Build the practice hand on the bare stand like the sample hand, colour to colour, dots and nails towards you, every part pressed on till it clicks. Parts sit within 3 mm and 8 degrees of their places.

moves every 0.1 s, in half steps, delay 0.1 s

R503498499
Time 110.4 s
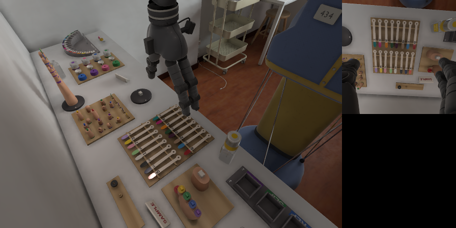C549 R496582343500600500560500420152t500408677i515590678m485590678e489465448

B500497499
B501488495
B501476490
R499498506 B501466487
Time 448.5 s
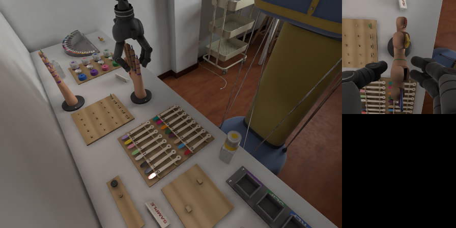C549 R460601405497600502580502560046t500465676i515533678m485533678e456471501

R502524501
R502522501
R504516500
R505508499
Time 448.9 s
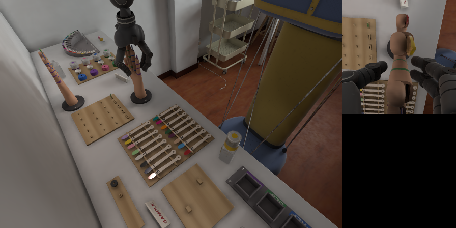C549 R460607405496600502580502560046t500465676i515533678m485533678e456475500

R504506498
R504510498
R505512499
R504514500
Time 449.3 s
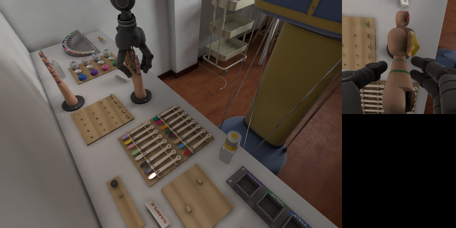C549 R461609405496600501580502560046t500465676i515533678m485533678e456476500

hold
hold
R501512503
R501510503
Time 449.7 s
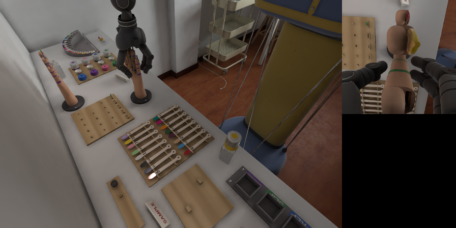C549 R461609404496600501580503560046t500465676i515533678m485533678e456476499

R502502504
R503490502
R504478500
R505470499e502482504
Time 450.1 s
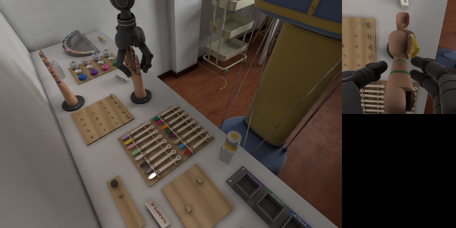C549 R460608405496600501580502560046t500465676i515533678m485533678e456476500

R505466499
R505468499
R503480499
hold
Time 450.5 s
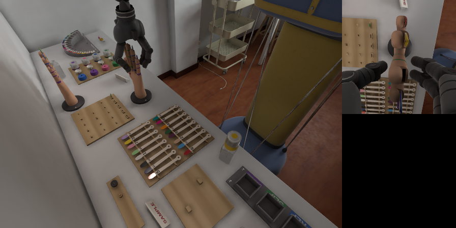C549 R461601405496600501580503560046t500465676i515533678m485533678e456472501

hold
hold
R504482500
R504464500
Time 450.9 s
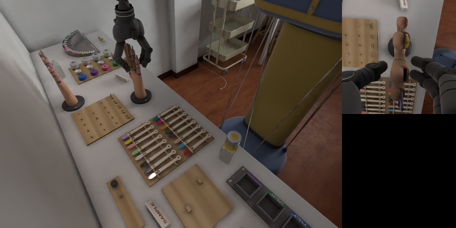C549 R460601405496600501580502560046t500465676i515533678m485533678e456472501

R503440499
R503420499t500503500i500497500m500496500e511458513
R501404498t500511500i500489500m500489500
R501402498501502498500m500489500
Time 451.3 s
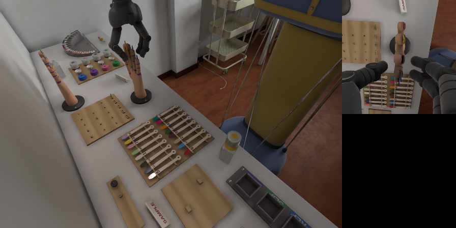C549 R460587405496600501580503560042t500467676i515532678m485531678e458465504

R491416499501512494500t500511500i500489500m500489500e516440505
R476434498503522488500t500502500i500498500m500498500e514442496
R461460496502528485500t500513496i500490497m500490497e505476499
R451488497500532484500t500504500i500496500m500496500e498510503
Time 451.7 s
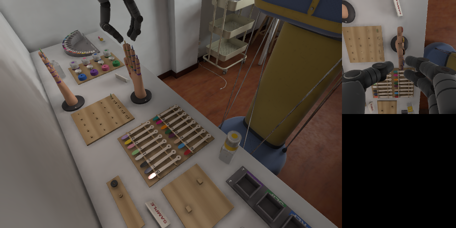C549 R457570404502600502586498551021t500478676i515521678m485521678e461453505

R442508501498534483500t500502501e495522504
R442522501497532485500t500502500i500498500m500498500e493532505
R442534501496532486500t500517493i500487495m500487495
R443546499495532485500t500503499i500498499m500497499e488560505
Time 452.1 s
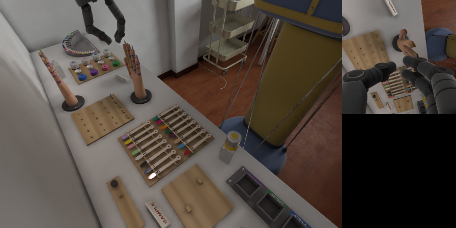C549 R444574404515599498595486528008t500485675i515516677m485515677e461456506

R443560499494530487500t500507497i500494498m500493498e487572506
R444574500493530489500t500489504i500507503m500507503e488570500
R452586500492528491500t500491504i500506503e490566497
R459592499491524492500e492568498
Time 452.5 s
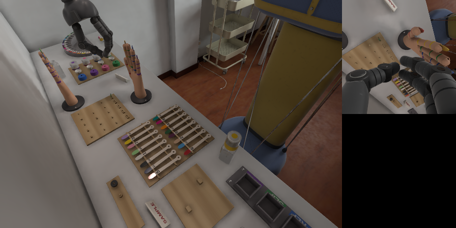C549 R431589404525596490597476507002t500487674i515513676m485512676e458469506

R465596501492522493500m500503501e492568498
R474596501493520496500
R482600499493516496500
R487600499495512497500
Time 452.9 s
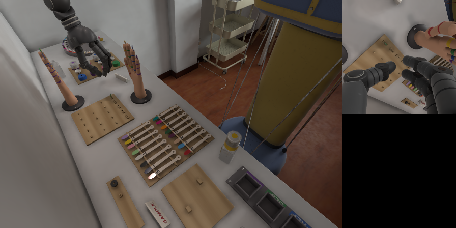C549 R424610404528594481595470493012t500482677i515516678m485516678e456483505

R492592498496510500500
R498582499496508500500e500550488
R502560501497506501500
R503538499497504501500
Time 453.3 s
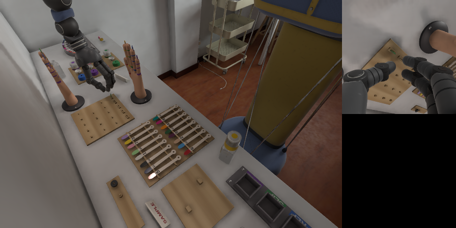C549 R421630404530593477593467487012t500482677i515516678m485516678e456495502

R504516498
hold
hold
hold
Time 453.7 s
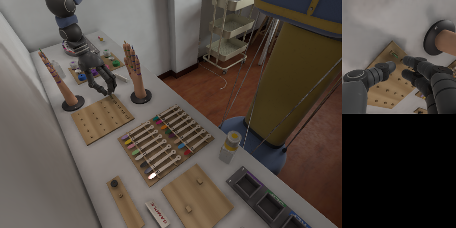C549 R421634404529592475593467486012t500482677i515516678m485516678e456499502

R503504499
R503512499
R504516500
R504516500501500503500t500504500i500496500m500496500
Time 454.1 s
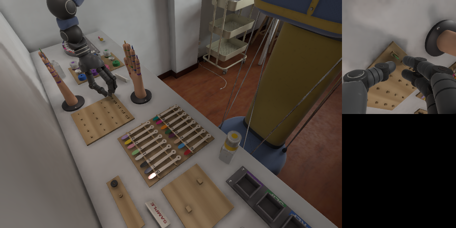C549 R421636404529592475593467486012t500482677i515516678m485516678e456500501

R503512499t500505500
R503506499t500505500i500495500m500495500
Rt500505500i500495500m500495500
Rt500505500i500495500m500495500
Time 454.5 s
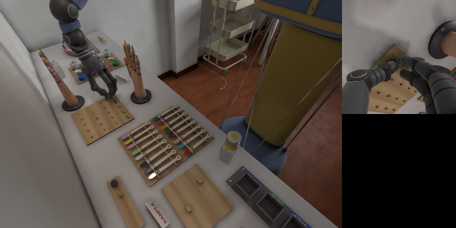C549 R422639404528593475594468486002t500487677i515512678m485512678e456501501

Rt500504500i500495500m500495500
Rt500503499i500498499m500498499
Rt500507497i500495498m500495498
Rt500511494i500492496m500493496
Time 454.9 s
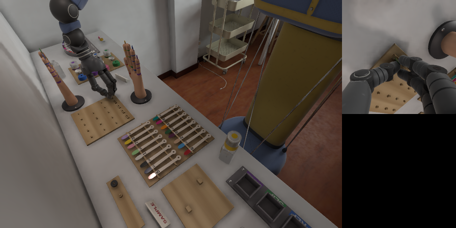C549 R421639404528593475594468486000t500491676i515508678m485507677e456501501

Rt500510495
R503494499i500491497m500494498
R503488499
R503480499
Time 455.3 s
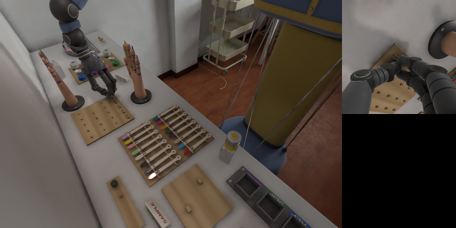C549 R421638404528593475594468486000t500493675i515507678m485505676e456501501

R503476499i500492496
R503478499
R503486499
hold
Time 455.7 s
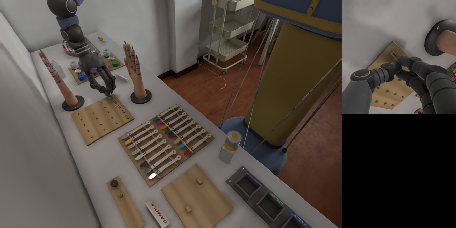C549 R421634404528593475594468486000t500493675i515507677m485505677e456499502

hold
R502482501
R504464500
R506438501501500498500
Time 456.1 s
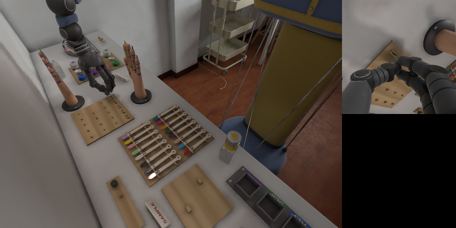C549 R421632404528593475594468486000t500493675i515507677m485505677e456498503

R512416500e505460512
R516400500e505452519
R522394501e507452525
R530392504501500498500e509454528
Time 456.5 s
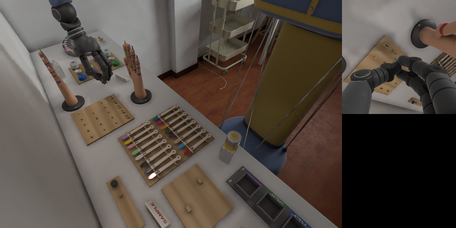C549 R424614404528593475594468486000t500493675i515507677m485505677e457490508

R537392503e511454529
R545398505502500497500e511460532
R552402507e513464533
R558406508502500497500e514468531
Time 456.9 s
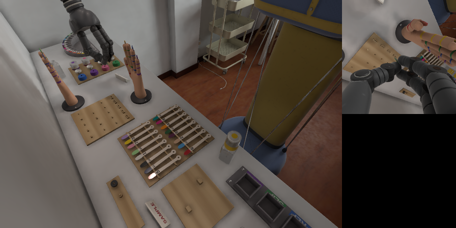C549 R432592406529593476593467485000t500493675i515507677m485505677e460479516

R565410508i500491496e515470530
R574418508502500497500e517474535
R578426508502500497500
R573458510503500495500
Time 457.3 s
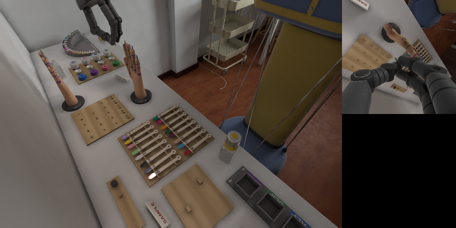C549 R446573408529593476593467484000t500493675i515507677m485505677e464472525

R560492507
R533516503
R512526500501500498500
R504520498
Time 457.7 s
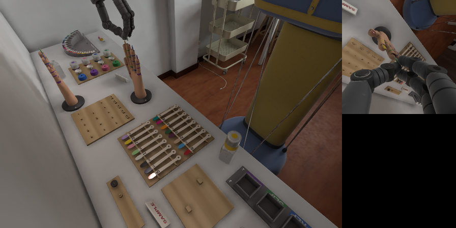C549 R456573410531592477592465484000t500493675i515507677m485505677e466472530

hold
R504496500
hold
hold
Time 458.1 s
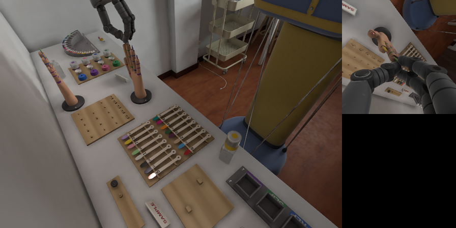C549 R456575410531592477592465484000t500493675i515507677m485505677e465474530

hold
R501502498501502498500
R501504498502504497500
R501506498
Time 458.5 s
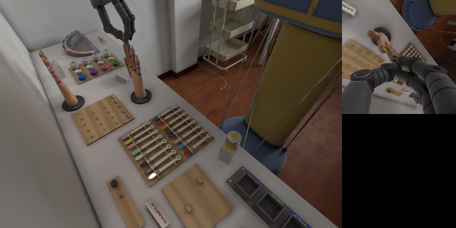C549 R456575410532592478592464483000t500493675i515507677m485505677e465474529

R503504499
hold
hold
hold
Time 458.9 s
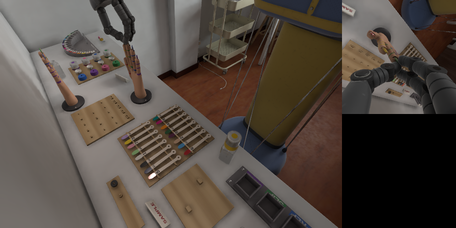C549 R456576409532592478591464482000t500493675i515507677m485505677e465474529

R503500499500502500500
R503502499500504500500
hold
hold
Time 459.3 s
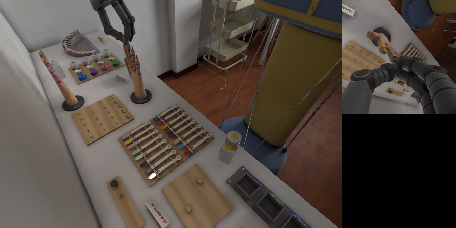C549 R456577409532592477591463480000t500494675i515507677m485505677e465475529

R503500499t500506498i500493497m500496498
R503498499t500502499i500498499m500499499
Rt500499500i500501500m500501500
R503496499t500498500i500502500m500502500
R503486499t500496500i500503500m500503500
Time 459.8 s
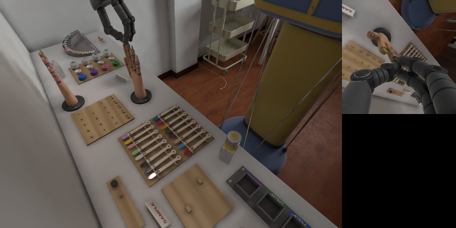C549 R456576409532592477591463480000t500493675i515508678m485506677e465475529

R503476499t500499500i500499500m500500499e502486504
R505474499502490504500t500495500i500504500m500505500
R505478499505478507500t500486501i500513500m500514501
R505486496507472511500t500478501i500521500m500523501
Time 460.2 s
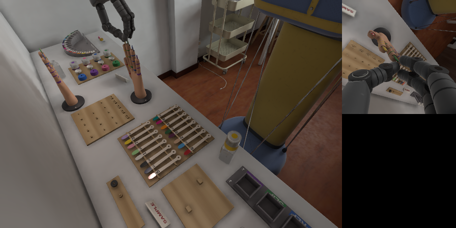C549 R455573410532592478592465483000t500490675i515510678m485508676e465472529

R504492498508468514500t500480501i500519500m500521501e488460456
R505494499507468516500e493448457
R505494499507468516500
R506496501504466516500
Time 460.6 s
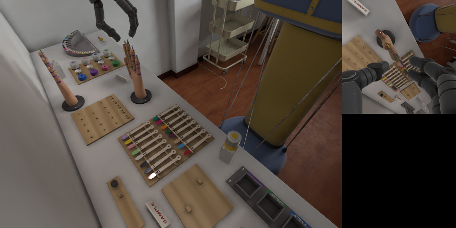C549 R456572409526596489597474503042t500467677i515531678m485531678e463463520

R506498501504466516500t500499500
R504500500503468515500e498478480
R505500499502468517500
R507500500500468516500
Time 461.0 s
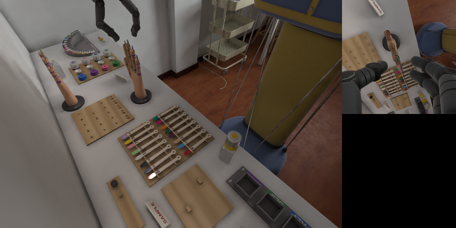C549 R456572410516599497595485527045t500465677i515533678m485533678e463458514

R507500500500468516500
R504504500499468518500
R506508501497470517500
R506516501498478511500
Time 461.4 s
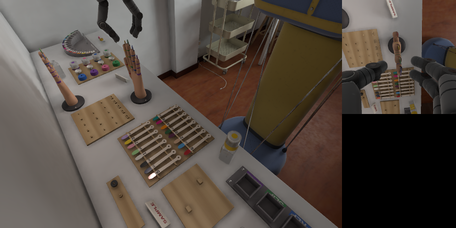C549 R456573410504600499587497550045t500465677i515533678m485533678e463456513

R504526500499486506500
R503548499498494503500e494526499
R503570499499498502500e490534494
R505580499e487554495
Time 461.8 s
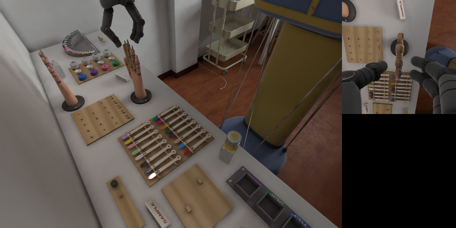C549 R456580410498600498580503560045t500465677i515533678m485533678e462458513

R504576500e488564497
R504560500e492546502
R503538499
R503514499
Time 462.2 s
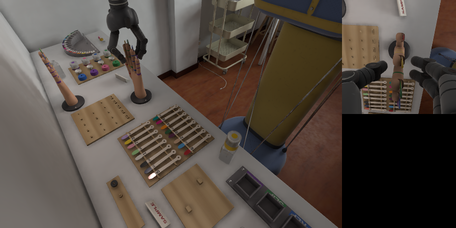C549 R456596410498600498580502560045t500465677i515533678m485533678e459469511

hold
hold
R503498499
R503500499
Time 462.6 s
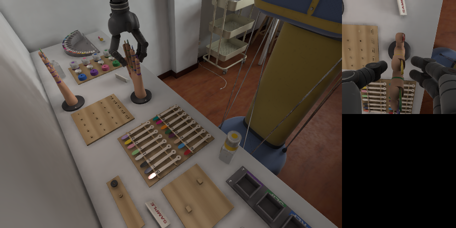C549 R456599410498600498580503560045t500465677i515533678m485533678e459470510

R503508499
R503518499
R504524500
R504522500
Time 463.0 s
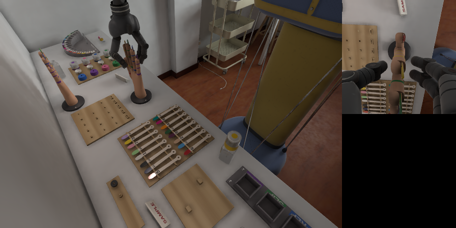C549 R456601410498600498580503560045t500465677i515533678m485533678e459471510

R503516499
R503508499
R503506499
R504510500
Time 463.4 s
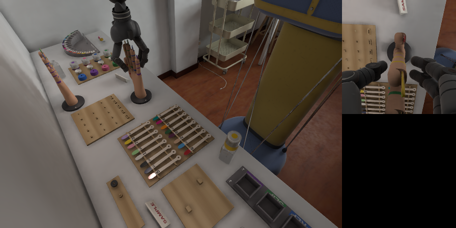C549 R456605410498600498580503560045t500465677i515533678m485533678e458474509

R504512500
R503514499
hold
R504512500
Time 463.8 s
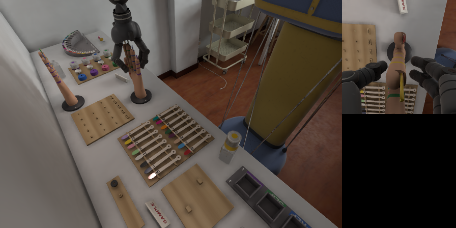C549 R457606410498600498580503560045t500465677i515533678m485533678e458475509

R505512499
R504510498
R504500500
R504490500
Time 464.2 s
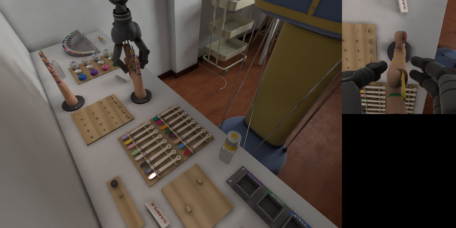C549 R457606410498600498580503560045t500465677i515533678m485533678e458475509

R504478500e502488504
R504468500e504482509
R505466499500500500500e504484509
R504470500
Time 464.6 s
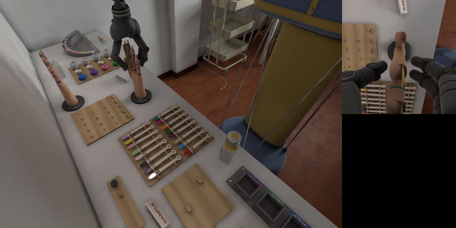C549 R457602410498600498580503560045t500465677i515533678m485533678e459472510

R503478499
hold
hold
hold
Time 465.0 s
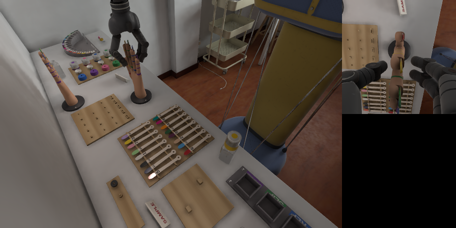C549 R457598410498600498580503560045t500465677i515533678m485533678e459470510

R503484499
R503466499
R503444499
R503426499
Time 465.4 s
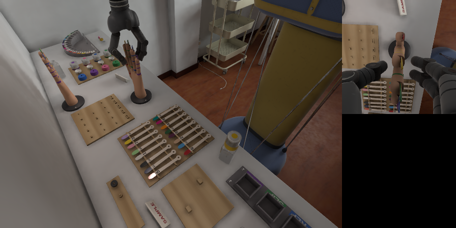C549 R457595410498600498580503560045t500465677i515533678m485533678e459469511

R503414499e513458514
R501410498e513456510
R501422498e512462511
R500440504e513460510
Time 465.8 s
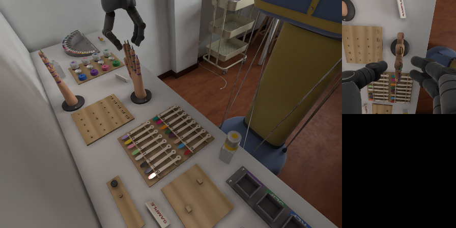C549 R457578410498600497580503560045t500465677i515533678m485533678e462460514

R490454524501500498500e519456518
R479460548502500497500e523474544
R468470571504500498500e524500562
R462480582e526506566
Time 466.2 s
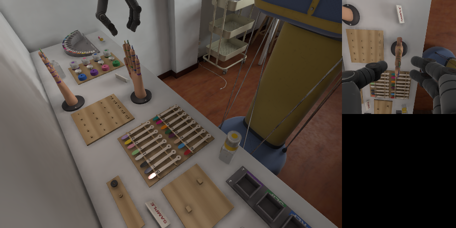C549 R454567416499600498580502560045t500465677i515533678m485533678e466451520

R461488579503500499500
R467496569
R478504550503500499500
R489508526
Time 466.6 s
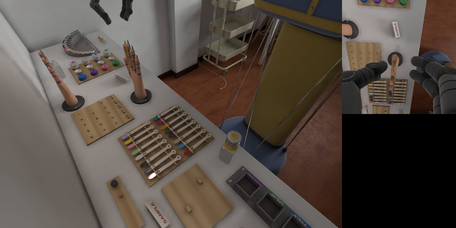C549 R445565433500600499580500560045t500465677i515533678m485533678e472454534

R497506510
hold
R503498499502500501500
hold
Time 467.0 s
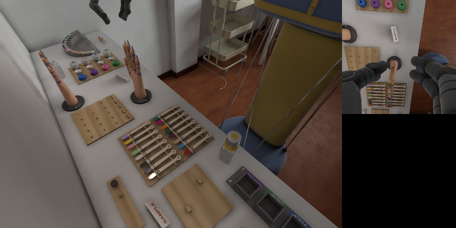C549 R443567437501600500580499560045t500465677i515533678m485533678e472455536

hold
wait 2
R505496499
hold
hold
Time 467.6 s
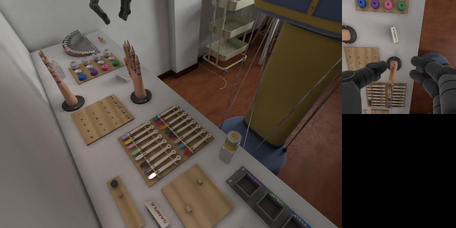C549 R443567437500600501580499560045t500465677i515533678m485533678e472455536

hold
hold
hold
hold
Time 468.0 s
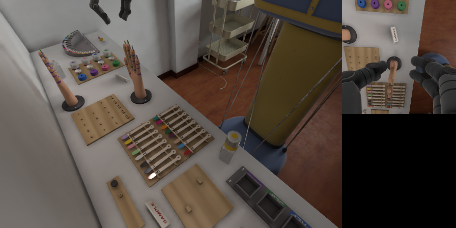C549 R443567437500600501580499560045t500465677i515533678m485533678e472455536

hold
hold
hold
hold
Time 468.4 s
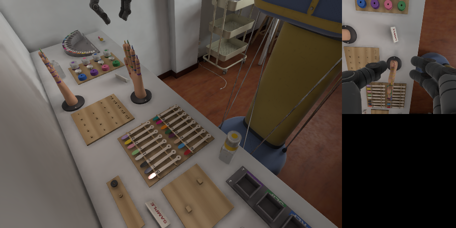C549 R443567437500600501580499560045t500465677i515533678m485533678e472455536

done
